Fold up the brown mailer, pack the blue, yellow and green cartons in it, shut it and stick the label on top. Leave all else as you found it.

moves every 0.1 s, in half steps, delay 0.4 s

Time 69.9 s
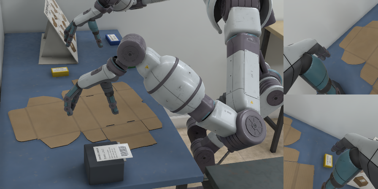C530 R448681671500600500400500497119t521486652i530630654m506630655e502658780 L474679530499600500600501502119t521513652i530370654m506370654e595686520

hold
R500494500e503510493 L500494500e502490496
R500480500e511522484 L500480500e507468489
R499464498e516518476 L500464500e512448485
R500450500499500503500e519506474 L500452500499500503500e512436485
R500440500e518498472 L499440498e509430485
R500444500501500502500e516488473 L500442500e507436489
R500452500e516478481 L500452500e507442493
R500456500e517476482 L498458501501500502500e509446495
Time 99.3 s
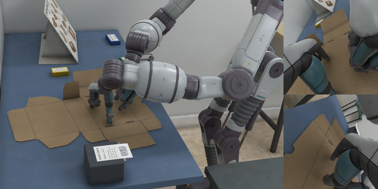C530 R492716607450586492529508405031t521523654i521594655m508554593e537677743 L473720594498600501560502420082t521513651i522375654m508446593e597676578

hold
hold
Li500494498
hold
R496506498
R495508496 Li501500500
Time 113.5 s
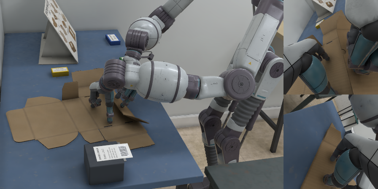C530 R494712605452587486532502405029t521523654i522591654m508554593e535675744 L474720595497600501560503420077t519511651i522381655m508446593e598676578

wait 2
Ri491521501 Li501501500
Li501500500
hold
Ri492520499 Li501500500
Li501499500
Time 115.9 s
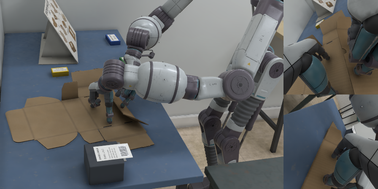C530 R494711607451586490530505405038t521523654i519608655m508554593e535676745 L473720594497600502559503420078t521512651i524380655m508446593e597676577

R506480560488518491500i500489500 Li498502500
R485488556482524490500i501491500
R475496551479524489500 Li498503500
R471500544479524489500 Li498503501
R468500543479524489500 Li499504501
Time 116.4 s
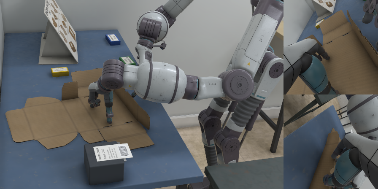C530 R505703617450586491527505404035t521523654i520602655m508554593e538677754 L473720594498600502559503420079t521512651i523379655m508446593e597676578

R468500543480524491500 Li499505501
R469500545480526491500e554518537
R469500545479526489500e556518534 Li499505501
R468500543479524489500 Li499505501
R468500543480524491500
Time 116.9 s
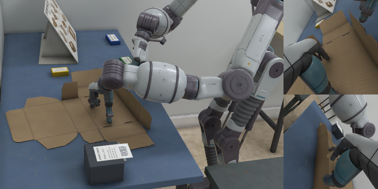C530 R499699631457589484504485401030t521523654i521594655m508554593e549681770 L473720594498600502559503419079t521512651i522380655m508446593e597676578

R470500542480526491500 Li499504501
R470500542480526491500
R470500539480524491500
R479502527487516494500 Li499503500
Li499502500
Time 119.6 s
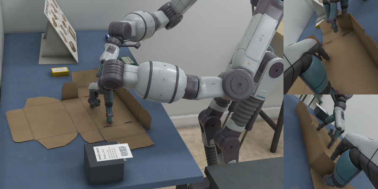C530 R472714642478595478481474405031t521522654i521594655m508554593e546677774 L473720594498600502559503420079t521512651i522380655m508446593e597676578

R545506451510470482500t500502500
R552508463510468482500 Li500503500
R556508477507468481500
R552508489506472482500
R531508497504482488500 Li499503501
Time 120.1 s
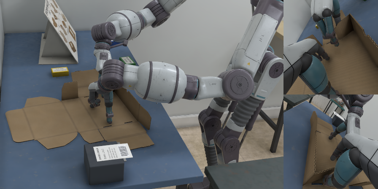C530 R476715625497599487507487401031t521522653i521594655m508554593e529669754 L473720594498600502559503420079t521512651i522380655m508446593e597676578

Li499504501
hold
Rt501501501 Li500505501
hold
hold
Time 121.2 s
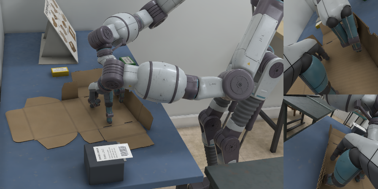C530 R490716620513599495531491405030t521524654i521594655m508554593e526667743 L473720594498600502559503420079t521512651i522380655m508446593e597676578

R492472495500502500500t500483499i500511500 L503526501t501483502i500515501
R492468498501504502500t500483498i500511500 L501510502t501484501i500516501
R491464496501504502500t500484498i500511500 L501492502t501485501i501515501
R485464491501504502500t500493500i500510500 L501474497510500505500t501485500i501512500
R478470483501504502500t500498501i500510499 L500458488511502507500t501488500i501509500
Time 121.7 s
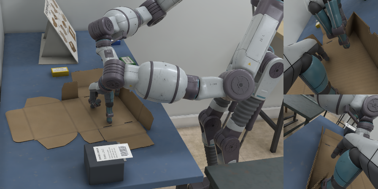C530 R485706620508599492524491403054t522506653i521606655m508554593e524665746 L474720594498600501560502420071t520507652i521384654m508446593e598676577

R473490479501504502500t500498500i500509498 L500462469513504506500t500489500i500505500
R469512477501504502500t500496500i500507498 L497476450515506505500t500489500i500504500
R467528478501504502500 L497490438513504506500t500494500i500507499m500500499
R471536480501504502500 L495498435513504506500t502481498i503523496m500500497
R483544487501504502500 L495502435512504504500t500501500i500500501m500499500
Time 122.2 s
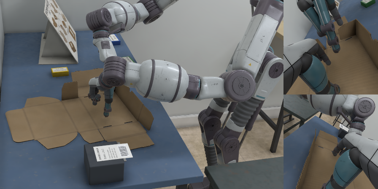C530 R481697617506600493521492402079t522490652i521624654m508554593e520662744 L473713593495600507559509420041t521487653i522404655m508446593e599676576

R493548493502504503500 L495500435510504505500t500502500i499494501
R497552499502504503500 L496502437510504505500t499506501i498489501m500500502
R500552500499504503500 L495502435510506505500
R502550499499504503500 L495502435509506504500
R503548501501504502500 L495502435509504504500
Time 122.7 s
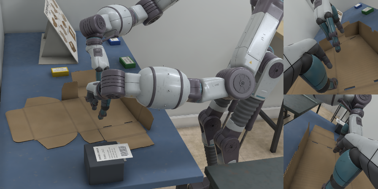C530 R474705612504600494517493402086t522486651i521629653m508554593e519661737 L472709576489597520554522419024t522474653i523414654m508446592e596671571

R503542501 L495512439510504505500
R503538501501502502500 L497522445510504505500
R500532500 L498530463509504504500
R502528499500502500500 L499534479507504503500
R501530502498502501500t499502501 L500536493504502502500
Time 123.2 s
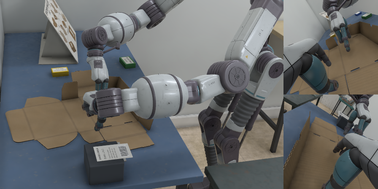C530 R473717612502600495514494401086t522486651i521629653m508554593e523665736 L470709559485594530549534420030t521477653i522407654m508446593e588663567

R500534504 L499530498503502501500
R500532507t501505502
Rt501506502 L494508499500500500500
R498530508t502507502i501500500
L496508500
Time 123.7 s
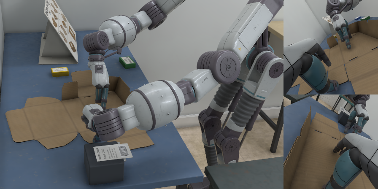C530 R473721611500600497512497401089t521482650i521629653m508554593e524666734 L470716552482591538545542421030t521477653i522407654m508446593e578654566

Rt503508503 Lt499502500
R497530507491500496500i501498501
Rt504509503 Lt499503500
Ri501497501
Rt504509503 L494508501t499503501
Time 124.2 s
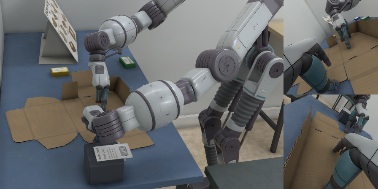C530 R474721611499600499512499401089t520483650i521631652m508554593e524665734 L470717552482591538544542421028t522476653i522407654m508446593e576652566

R499534506 L490508506t499503501
R499536506t504510503i500496501 L487508513
L488508515t498503500
R500536507t504511503 L490506511t498502500
Ri500496501 L491502508
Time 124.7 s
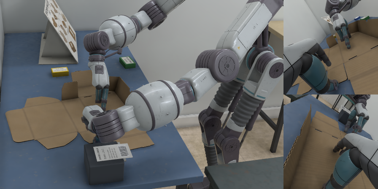C530 R473721612499600499512499401088t521484651i522631652m508554593e524665734 L470716552482591538545542421029t522476653i522407654m508446593e576653566

Rt505512504i500494502 L491498505t499499500
Ri500492502 L493492504t499497500
Ri500490503 L493484504t499495500
Ri500489503 L491476505t500493500
Rt504513503i500488503 L489470509t500492499
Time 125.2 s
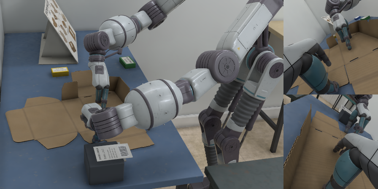C530 R473721611499600499512499401089t520484651i522631652m508554593e524665733 L469716554483591538545541421035t521482653i522407654m508446593e576654567

Ri501487504 L488462515504500502500t500491499
Rt505514504i501486504 L485458521508500505500t500489499
Rt504514504i501485504 L481460530510500505500t500488499
Rt504512503i501486503 L481466530509502504500t500487499
Rt504511503 L493480504t500486499
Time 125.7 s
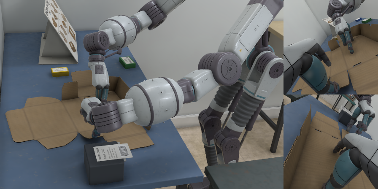C530 R473721611499600498512498401087t521483651i521628653m508554593e524665734 L468709555482591538545542421036t521483654i522407654m508446593e579655567

Rt504510503 L508498471503500501500t500489499
Rt504509502 L519530446t500499500
L521558442500500500500t500506500
Rt503509502 L511572468499500498500
Rt503508502 L494564499496500498500t500505500
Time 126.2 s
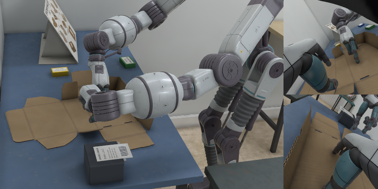C530 R473721611499600497512497401085t521483650i522623654m508554593e524666734 L467700559480588542543547423024t521471653i522407654m508446593e580657567

L479538531
L474506549
L476474545499500498500
L478454540
L473454545
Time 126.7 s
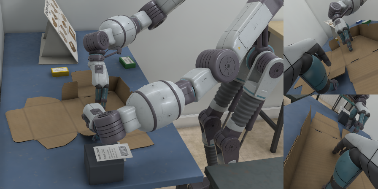C530 R473721612500600497512497401085t522483651i522624654m508554593e524666734 L470714551480589542543546423029t521476653i522407654m508446593e576652566

L471468556
L466486563
Rt502508501 L466506563
L468526562t501498500
Rt502508502 L472540553500500500500t501498501
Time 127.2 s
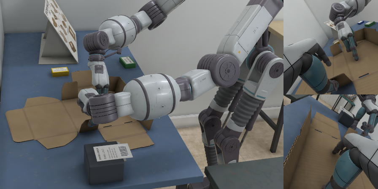C530 R473721612499600497512497401085t522483651i522623654m508554593e524666734 L464705564481589541544545422031t521478653i522407654m508446593e578658570

Rt503508502 L478550540494500499500
Rt502510503 L482550525490500495500
Rt502510503 L488538515489500493500t500499500
L491524508488500496500
Rt502509502 L495516503488500496500
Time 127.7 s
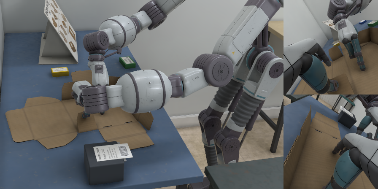C530 R473721611500600497512497401086t521482650i522623654m508554593e524665734 L457709581481590540544544422030t522477654i522407654m508446593e575662578

L497516502492500495500t498500499
Ri502490502 Lt498501500
L496512500500500500500t498502500
hold
Lt498502500
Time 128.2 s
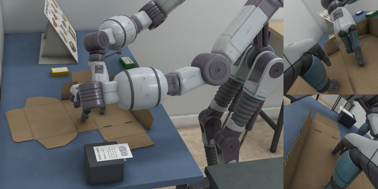C530 R473721611499600497512497401085t521483650i521623655m508554593e524666734 L455714583486594530546533417028t522475653i522407654m508446593e574662580

Lt498502500
Lt498503500
Rt502508502
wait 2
R501538506 L496496490496500498500t498501500
R501536506 L497482483491500496500t499497500i500504500e506492480
L500468474491500496500t500496500
L511468468492500495500t501496500i501504500
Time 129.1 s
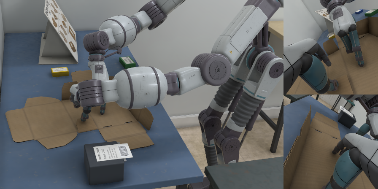C530 R473721612500600497512497401085t521483650i522623654m508554593e524666734 L455714584486595529546532417029t522476653i522407654m508446593e574663580

L515476463491500494500t500496500i500504500
L515488463490500495500t500497500i500504500
L508498471491500496500t500497500i500504500
L506506482492502495500t500497500i500504500
Rt501508501 L502508487494502494500t500496500i500504500
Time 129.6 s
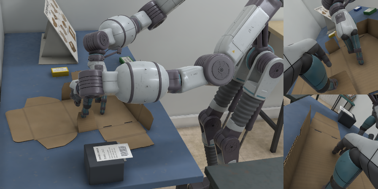C530 R473721612500600497512497401085t522483650i522623654m508554593e524666734 L457707578490597521547523415024t521473653i522411654m508446593e576661575

L502508487495502496500i500504500
L503508489493502497500t500496500i500504500
Rt501509502i500489502 L503508486493502497500t500496500i500504500
L502508487493500497500t500496500i500504500
L502508487493500497500t500496500i501504500
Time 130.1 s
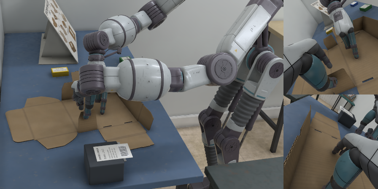C530 R473721612500600497512498401084t522484650i522623654m508554593e524666734 L460706572494599514547515413016t521468653i523417655m508446593e577659572

L503510489492502495500t500496500i501504500
Ri501490502 L503508489492502495500t500496500i501504500
L503508489495502496500t500496500i500504500
L503508486495502496500t500496500i500504500
L503510486493500497500t500496500i500504500
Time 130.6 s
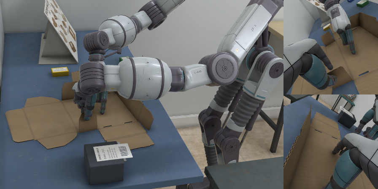C530 R473721612500600497512497401085t521483650i522622655m508554593e524666734 L462707568496600507546508412007t522462653i524423655m508446593e578658570

L503508489493500497500t500496500i501504500
L507502496496496500500t500496500i501504500
Rt502509502 L512494504497492507500t499496500i500505500
L519494512495492510500t499496500i500504500
L524492516494492513500t500497499i500504499
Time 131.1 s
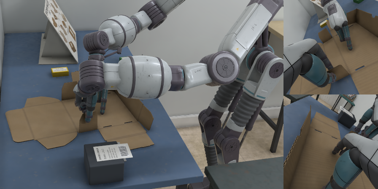C530 R473721612500600497512497401084t521483650i522622655m508554593e524666734 L464708565499600501545501411000t522456653i524429655m508446593e578657569

L527492516495492515500t502487496i502513495m500500497
L529496520497490514500t504478491i504521490m500501496
L530500522497484514500t504476490i504523489m500500496
L527504525500478514500t505475490i505524489m500500496
Ri500490502 L528506527500476514500t505477491i504525489m500500496
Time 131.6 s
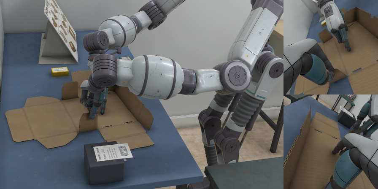C530 R473721612500600497512497401084t522483650i522622655m508554593e524666734 L469705567491599495551501414000t520453653i525433655m508446593e589663566

L528510527500476514500m501500496
Rt502509502 L526514526501476516500m501500496
R500536504i499490502 L521518527503476517500
L516520523503476517500t508478491m500500496
L514522522503476517500
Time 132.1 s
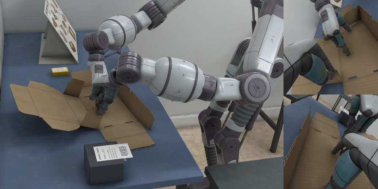C530 R473721612500600497512497401084t522483650i523622655m508554593e524666734 L476705573478597489566506425000t519450652i525434655m508446586e609674568

Ri498490502 L510524520503476517500
L506522517505476516500t510479492m500499498
L500518514506476510500
Rt503509502i499492501 L493516511508478505500
L494518509507486503500t512480492m500499499
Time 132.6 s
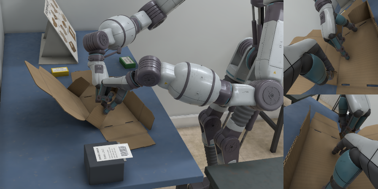C530 R473721612500600497513497401084t522483650i523622655m508554593e524666734 L481708579465592484579520442000t517448651i525434655m509446580e626684576

Ri499493501 L500522507
L503526505
L499528503
Rt504508502 Lt514481493
hold
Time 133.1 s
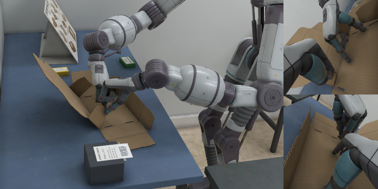C530 R473721612500600497513497401084t522484650i522621655m508554593e524666734 L481710581461590481586529458000t516448651i525434655m509444578e632691589

hold
L496520498
Ri500492501
Lt515481493i504525489
Rt505507501
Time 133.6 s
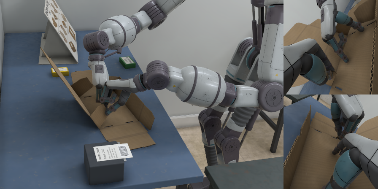C530 R474721612500600497513497401084t521484650i521622655m508554593e524665734 L482711582460590481586529458000t516447651i525433655m509444578e634692590

R498528504t501514504i500491502
R499506506t500516503i500492501 Lt515481493i503526488
R498478504t500519503i500490500 L493516497
R497442499t500519502i500490500e489486521
R502416499t500513500i500492499 Li505525489
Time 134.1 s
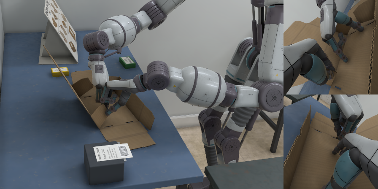C530 R473721612500600497513497401084t521484650i522622654m508554593e524666734 L482712582460590481586529458000t518447651i527433655m509444578e634692590

R513412506t500511500i500491500
R529428517500502500500t500511500i500490500 Lt517480492
R548456536505510504500t500511500i500489500
R567488555507520507500t500510500i500495500
R578500565507522507500t500502500i500496500
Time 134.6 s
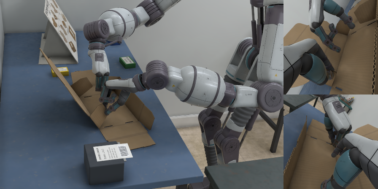C530 R474706613500600495512495401053t521507653i521607655m508554593e521663738 L481711582460590481586529458000t517448651i525433655m509444578e634692590

R578498565507522507500t500502500i500497500
R575496564508522509500t500503500i500497500
R572508559508520509500t501506499i501493499m500500499
R557538547508516505500t500499500i500499500
R538564531507512503500t500499500
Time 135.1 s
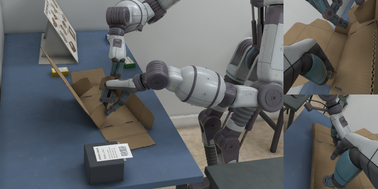C530 R490697626493600499498499400035t521519653i521596655m508554593e525665754 L481711582461590481586529458000t517448651i525433655m509444578e634692590

R517572513t500500501m500500501
R497558499t500501500
R475524487
R464496480
R467490481
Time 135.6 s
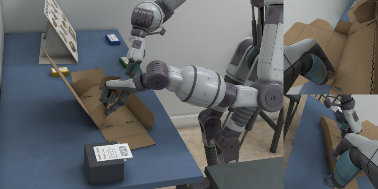C530 R505704639486599506482503402031t521522653i522593655m508554592e536671769 L481711582461590481586529458000t517448651i525433655m509444578e634692590

R477498486
R489502490
R497496492
R507482496
R506466506499504498500
